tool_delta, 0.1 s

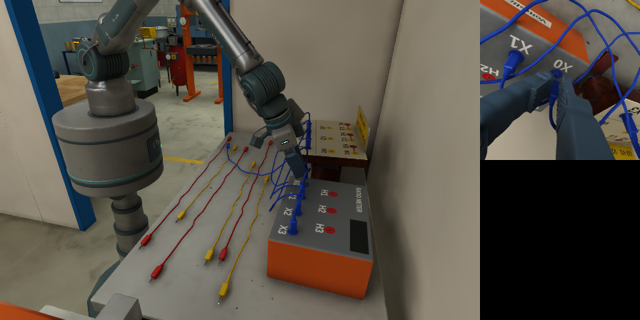R 150 383 680, 41 91 5, 5 -8 100, 11. Base. Camera 532, -1 46 89, 100 2 0

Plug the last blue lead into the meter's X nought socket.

R499501505500500500489 B500500500
